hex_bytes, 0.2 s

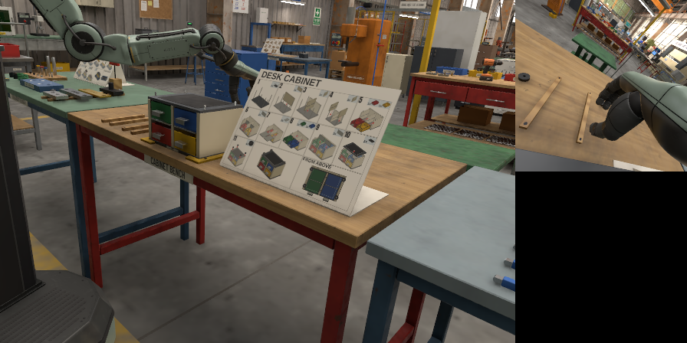R -22 246 1318, 11 99 10, 80 -15 58, 44, tips 19 25 149, 30 88 150, 8 87 150, -13 49 79. Base. Camera 1233, 2 34 94, 100 -6 0

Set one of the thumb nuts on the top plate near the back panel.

7DF86C99D8867CE89D9EB800800800800800800800800800800800800800800800
